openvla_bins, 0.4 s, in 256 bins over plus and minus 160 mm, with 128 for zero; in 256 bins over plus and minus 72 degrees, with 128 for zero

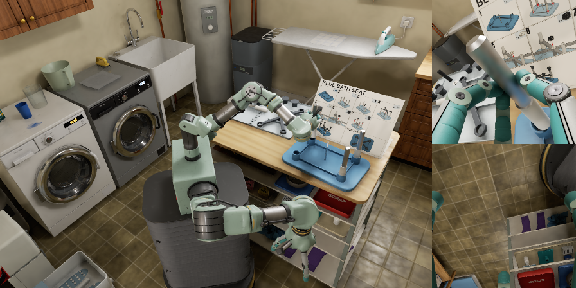R 278 379 1069, 9 77 63, -13 -62 77, 142, tips 0 -82 147, 71 41 147, -71 41 147. L 481 -138 1557, 45 -35 82, 89 19 -41, 13, tips 0 24 152, 4 -7 145, -8 -6 148. Base. Camera 1952, -9 -77 -63

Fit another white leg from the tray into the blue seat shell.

128 128 128 128 128 128 255 128 128 128 128 128 128 128 128 128 129 128 127 130 127 129 0 128 128 128 128 128 128 128 128 128 128 128 128
